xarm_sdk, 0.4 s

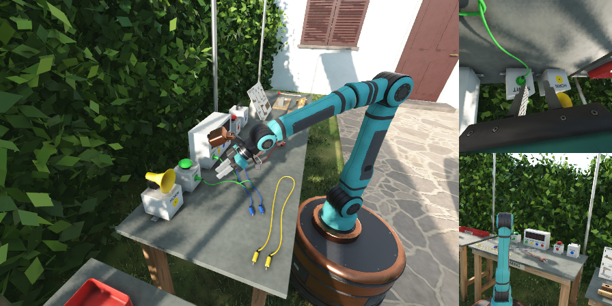R 605 415 109, 62 41 -67, -55 84 0, 32. Camera 291 1038 618, 34 -79 -51, -91 -41 1
arm.set_servo_cartesian([605.3, 415.1, 108.9, -179.9, 48.1, -146.8])
arm.set_gripper_position(244)

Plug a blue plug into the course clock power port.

arm.set_servo_cartesian([568.1, 414.3, 110.1, -180.0, 46.1, -128.0])
